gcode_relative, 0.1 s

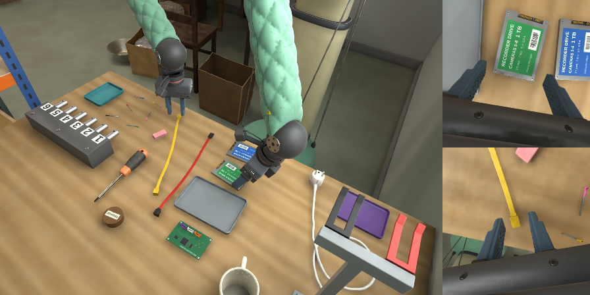R 709 -95 40, 0 0 -100, 57 -82 0, 34. L 772 247 43, 1 -40 -92, -100 -6 1, 82. Camera 1208 486 660, -55 -42 -72, -64 77 4

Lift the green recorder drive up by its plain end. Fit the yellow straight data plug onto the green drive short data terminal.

T1 G91 G1 X-0.3 Y0.0 Z-0.4
